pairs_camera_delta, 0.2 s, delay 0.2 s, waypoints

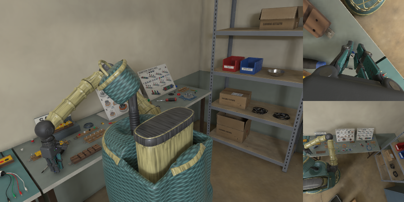R -500 349 1040, 6 92 38, -25 39 -89, 14. Base. Camera 735, -6 -92 -39

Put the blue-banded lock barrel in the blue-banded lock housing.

position x=+0 y=-4 z=-1 grip=-5 | base forward=+0 left=+0 turn_left=+0.0
